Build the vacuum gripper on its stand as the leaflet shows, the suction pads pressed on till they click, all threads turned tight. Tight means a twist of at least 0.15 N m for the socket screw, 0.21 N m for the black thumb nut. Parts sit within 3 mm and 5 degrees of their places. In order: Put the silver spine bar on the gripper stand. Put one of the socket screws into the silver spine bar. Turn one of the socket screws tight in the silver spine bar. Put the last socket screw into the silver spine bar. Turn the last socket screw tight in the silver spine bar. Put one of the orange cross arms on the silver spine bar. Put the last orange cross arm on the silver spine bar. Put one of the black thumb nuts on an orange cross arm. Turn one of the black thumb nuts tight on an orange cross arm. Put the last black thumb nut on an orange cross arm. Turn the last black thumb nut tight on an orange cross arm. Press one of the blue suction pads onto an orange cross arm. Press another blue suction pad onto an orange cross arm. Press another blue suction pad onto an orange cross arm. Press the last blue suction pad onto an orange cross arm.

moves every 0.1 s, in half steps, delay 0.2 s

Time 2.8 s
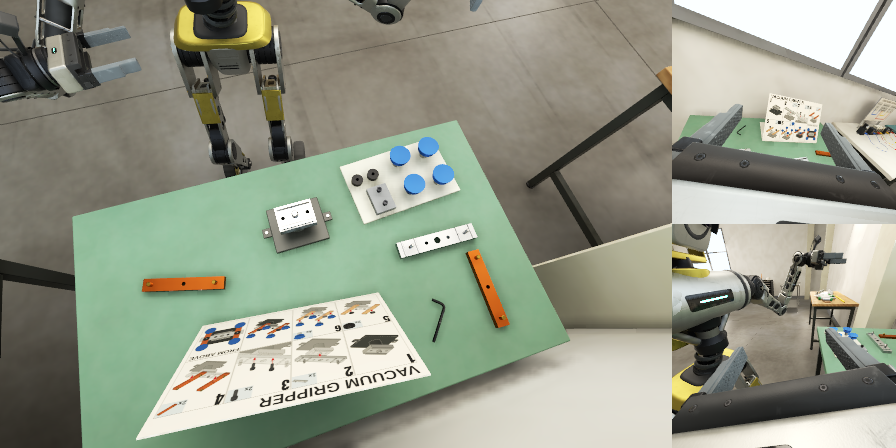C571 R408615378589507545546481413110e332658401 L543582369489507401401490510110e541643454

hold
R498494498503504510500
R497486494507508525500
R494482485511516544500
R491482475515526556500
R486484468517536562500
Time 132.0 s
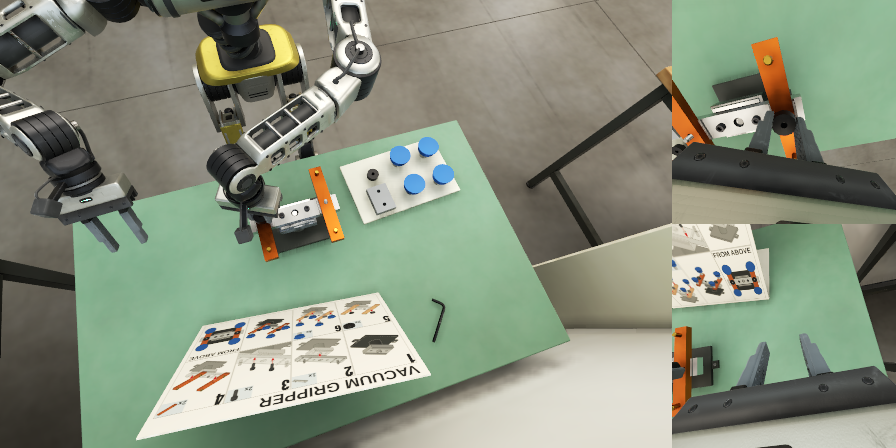C571 R406648289519582446406500467043e337615359 L464664309500600500404500527029e513611362

L500500500502608500500
L500500500500610502500
L500500500502610502500
L500500500502608500500
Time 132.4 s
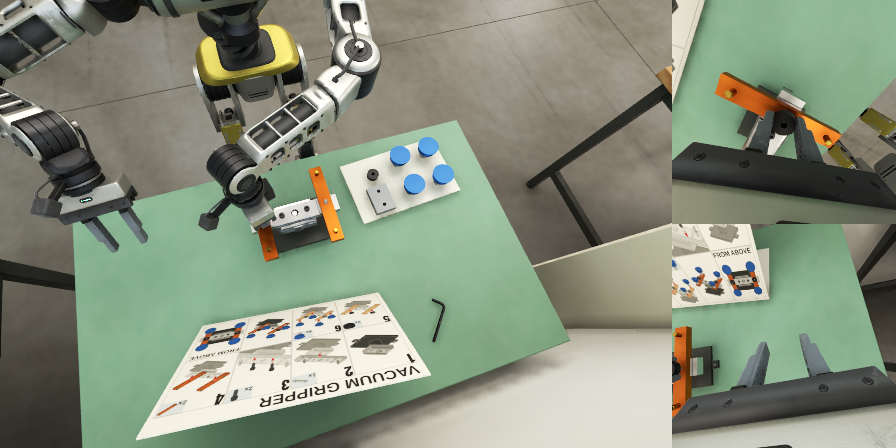C571 R406648289519582446406500467043e337615359 L464664309500600500455500589029e513610362

L500500500502608502500
L500500500502608502500
L500500500502608500500
L500500500502610500500
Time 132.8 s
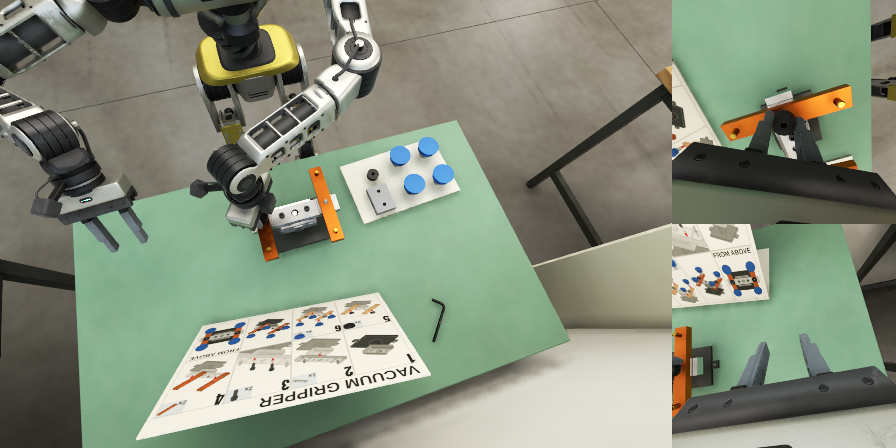C571 R406648289519582446406500467043e337615359 L464664309500600500535500594029e513609362

L500500500502610500500
L500500500502608500500
L500500500502608500500
L500500500502608500500
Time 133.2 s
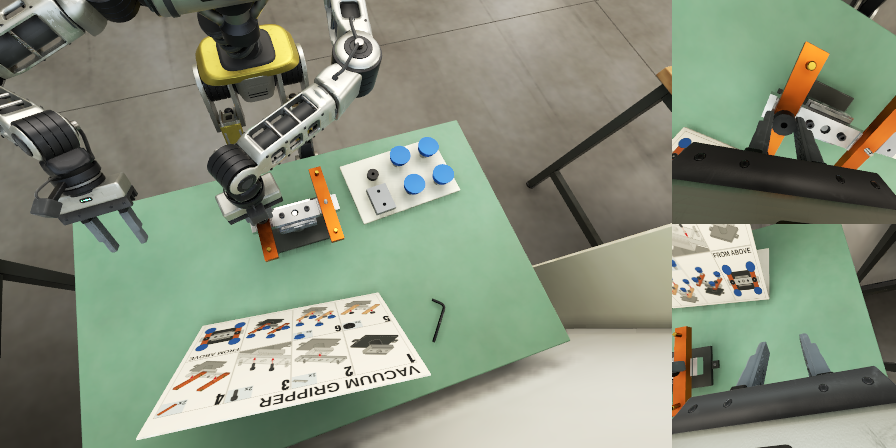C571 R406648289519582446406500467043e337615359 L464664309500600500593500537029e513609362

L500500500500602500500
L500500500500564500500
hold
L500500500500504500500
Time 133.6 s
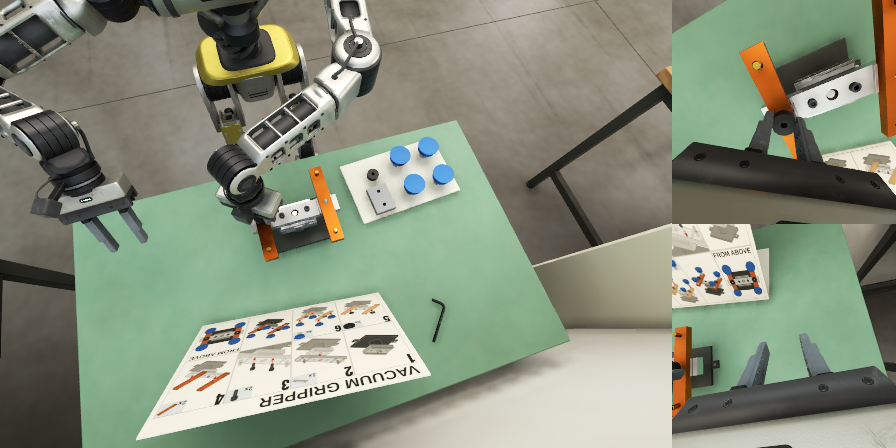C571 R406648289519582446406500467043e337615359 L464664309500600500591500459029e513608362

hold
hold
L500500500500498500510
L500500500500488500500
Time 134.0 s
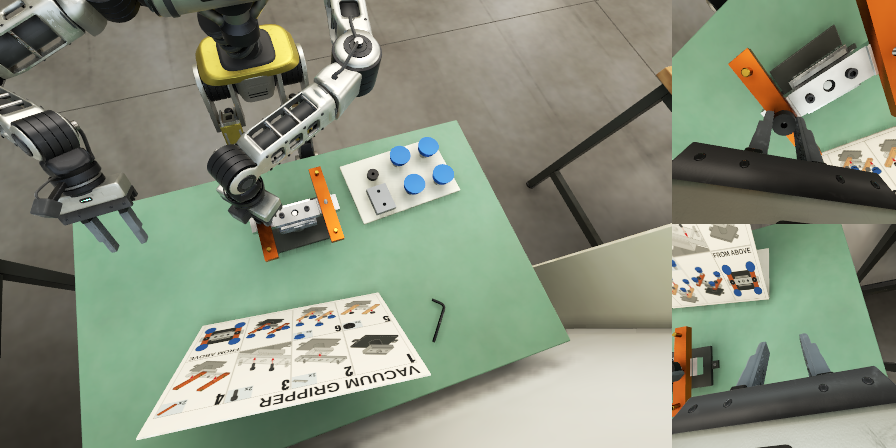C571 R406648289519582446406500467043e337615359 L464664309500600500587500450029e513608362

L500500500500448500500
L500500500500406500500
L500502500500388500500
L500502500500384500500
